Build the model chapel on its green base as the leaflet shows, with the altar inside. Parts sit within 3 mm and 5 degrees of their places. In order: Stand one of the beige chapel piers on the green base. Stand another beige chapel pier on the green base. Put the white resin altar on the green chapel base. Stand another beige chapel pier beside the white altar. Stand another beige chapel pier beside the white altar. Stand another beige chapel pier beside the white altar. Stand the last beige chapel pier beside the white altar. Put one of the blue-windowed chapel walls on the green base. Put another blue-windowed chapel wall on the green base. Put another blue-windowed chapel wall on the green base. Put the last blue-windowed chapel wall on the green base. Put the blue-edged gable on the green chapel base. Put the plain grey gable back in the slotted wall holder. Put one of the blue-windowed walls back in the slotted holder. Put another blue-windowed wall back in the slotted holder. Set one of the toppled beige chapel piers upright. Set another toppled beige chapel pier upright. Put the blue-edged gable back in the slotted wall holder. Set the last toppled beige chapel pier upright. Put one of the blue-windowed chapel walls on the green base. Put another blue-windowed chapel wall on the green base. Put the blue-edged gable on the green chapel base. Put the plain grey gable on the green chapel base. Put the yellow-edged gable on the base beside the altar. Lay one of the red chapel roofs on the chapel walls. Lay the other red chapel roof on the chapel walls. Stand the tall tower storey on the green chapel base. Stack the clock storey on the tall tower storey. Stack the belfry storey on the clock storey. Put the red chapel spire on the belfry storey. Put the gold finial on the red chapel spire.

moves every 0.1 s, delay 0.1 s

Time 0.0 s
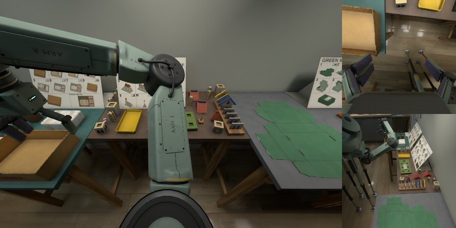C543 R414567299500600500600500508120e495537324 E495543

hold
R500497500
R500490500e500491500
R500484500e500483500
R500482500e500481501
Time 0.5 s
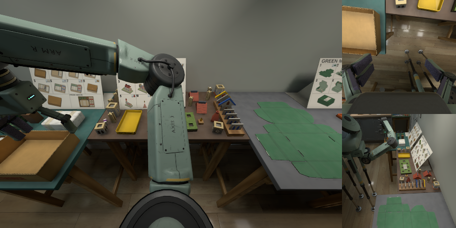C543 R414566299500600500600500508120e495538324 E495543

R500487500e500486501
hold
hold
hold
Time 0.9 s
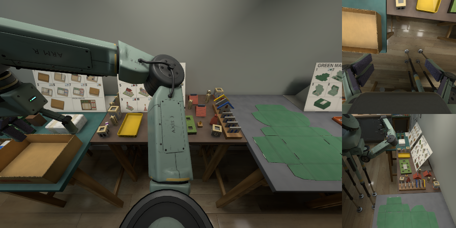C543 R414567299500600500600500508120e495537324 E495543

hold
hold
R500500500 B505504498
B515512494
B528521488
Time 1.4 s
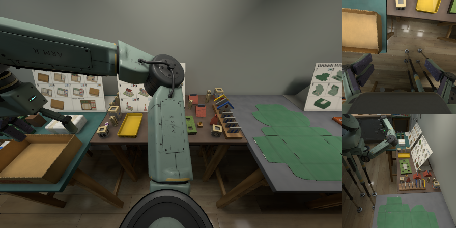C543 R414567300500600500600500508120e495537324 E495543

B539529484
B546534481
B548535481
B545533482
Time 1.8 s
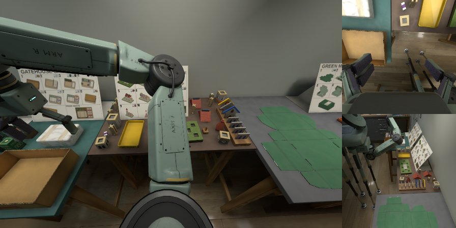C543 R414567300500600500600500508120e496537322 E495543

B536527485
B526520488
B513510494
hold
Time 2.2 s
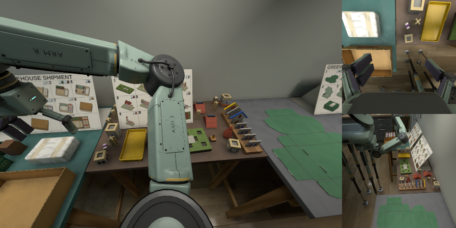C543 R414567299500600500600500508120e496537323 E495543

hold
hold
hold
hold
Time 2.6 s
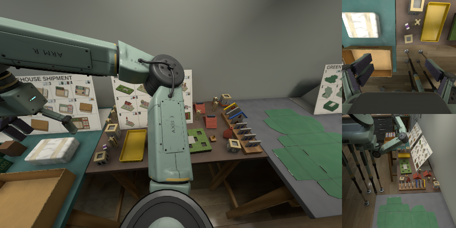C543 R414567299500600500600500508120e495537324 E495543

hold
R502503503500500500460
R505508508500500500460
R510516515500500500460
R515523521500501500460
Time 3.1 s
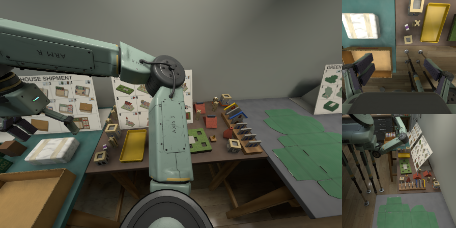C543 R415568301500600500600500508113e496538325 E495543

R519530528500501500460
R521534531500500500460
R523536534500500500460
R522535532500501500462e532517502
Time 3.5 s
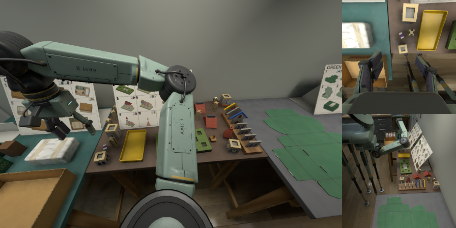C543 R422580312500600500600500508078e506547329 E495543

R520535529e532507497
R517532524e525506497
R510525515
R505519508
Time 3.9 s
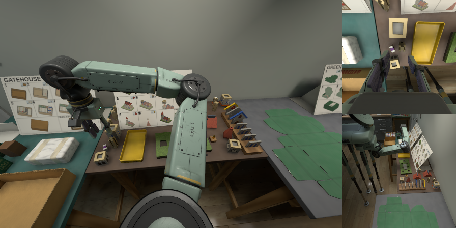C543 R430594323500600500600500507041e519552328 E495543

R502513502
R501509501
R500505500
R500503500
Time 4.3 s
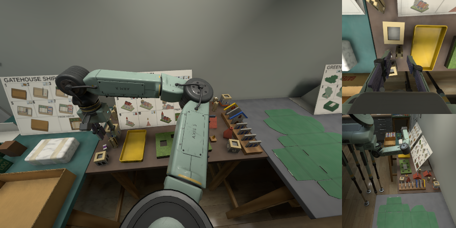C543 R432601326500600500600500507040e521556329 E495543

R500502500
hold
hold
hold
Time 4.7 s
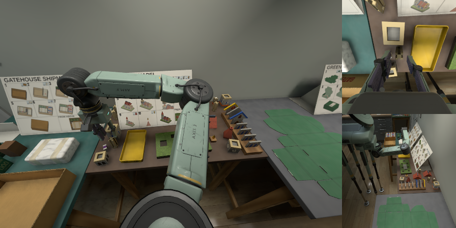C543 R432602326500600500600500507040e521556329 E495543

R500504500
R500509500
R500516500
R500519499
R501518499
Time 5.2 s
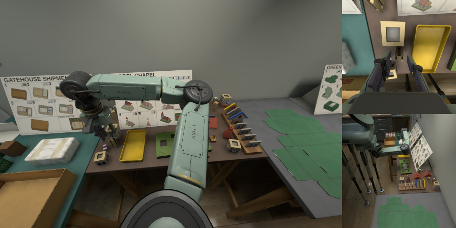C543 R432605326500600500600500507040e521558329 E495543

R500514500
R500508500
R500504500
hold
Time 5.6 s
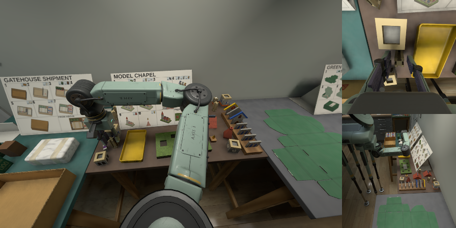C543 R432611325500600500600500507040e522561330 E495543

hold
R500500500500500500460
hold
hold
hold
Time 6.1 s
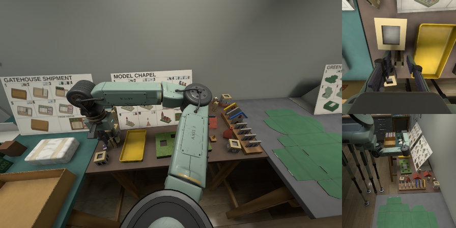C543 R432612325500600500600500507036e522561330 E495543

hold
hold
hold
hold
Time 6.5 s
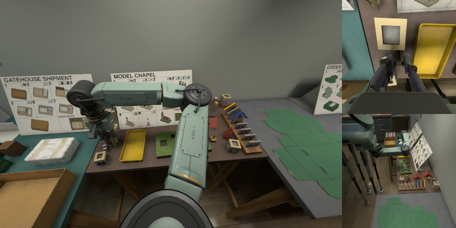C543 R432612325500600500600500507021e522561330 E495543

hold
hold
R500494500
R500487500
R500474500
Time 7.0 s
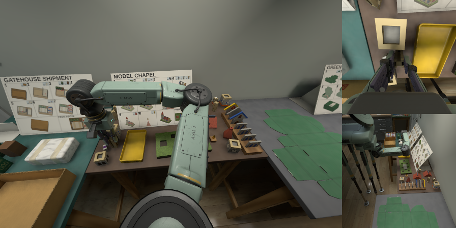C543 R432610325500600500600500507021e522561330 E495543

R500463500
R501451500
R504450501
R520464503
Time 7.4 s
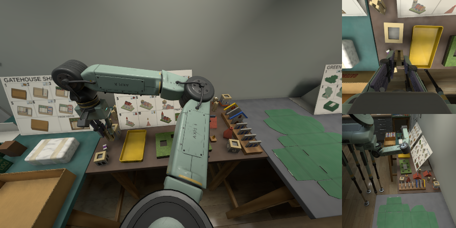C543 R432594325500600500600500507021e521554328 E495543

R539482506
R552497509500499500500e548501482
R554506509499498500500e553500476
R555510509500498499500e552502473
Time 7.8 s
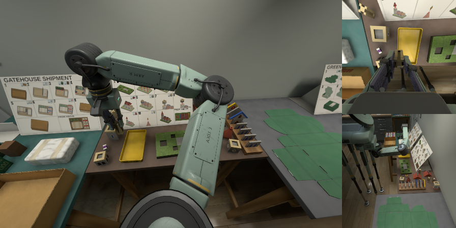C543 R448587328499600500600501508021e532551323 E495543

R555511509500498499500e550499468
R554510509e546502467
R554510509499499499500e543507467
R554510509e540504463
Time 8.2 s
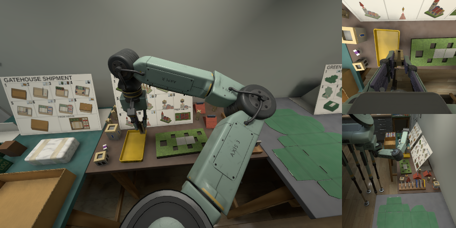C543 R471591332499600500599501510021e554551310 E495543

R554510509500498499500e537505462
R552509508e533502460
R550511508e528499460
R539513506500499500500e520503470
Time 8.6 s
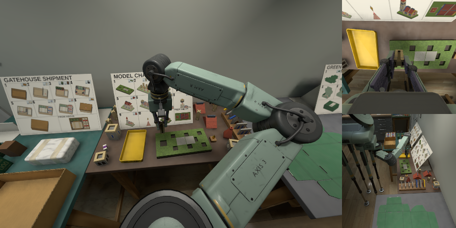C543 R493596335500600500599500512021e569554295 E495543

R524513504e512508484
R513513503
R507512502
R502509500
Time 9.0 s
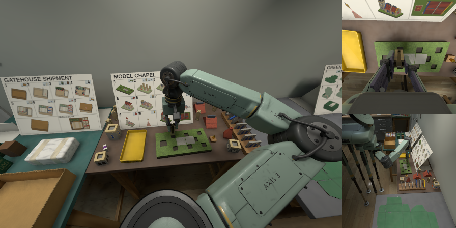C543 R503601337499600500599501513021e576556286 E495543

R501506500
R500504500
R500503500
hold
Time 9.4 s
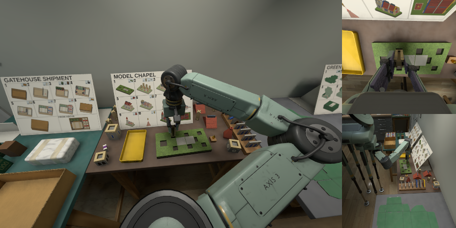C543 R503604337500600500599500513021e576558285 E495543

hold
R500500500
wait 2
R500502500
R500504501
R500505501
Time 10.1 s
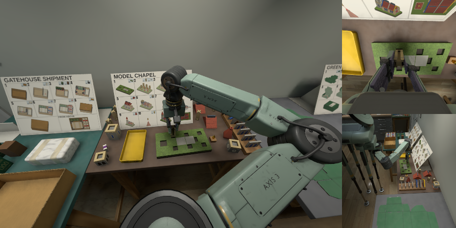C543 R503605337500600500599500513021e576558285 E495543

R500505500
R500505499
R500505500
R500505500
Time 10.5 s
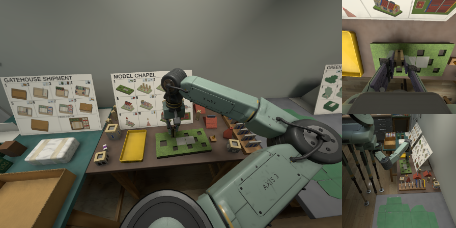C543 R503607337500600500599500513021e577559285 E495543

R500506500
hold
hold
hold
R500501500500499500510
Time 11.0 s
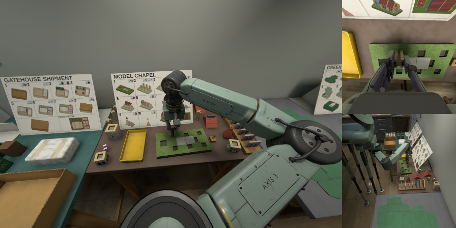C543 R503608337500600500599500513021e577560286 E495543

hold
R500501500500500500500
hold
R500497500
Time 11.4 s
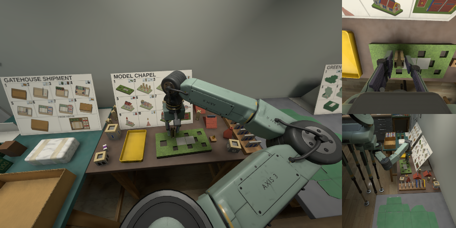C543 R503609337500600500599500514031e577561285 E495543

R500491500
R500482500
R500472500
R491470502500501500509
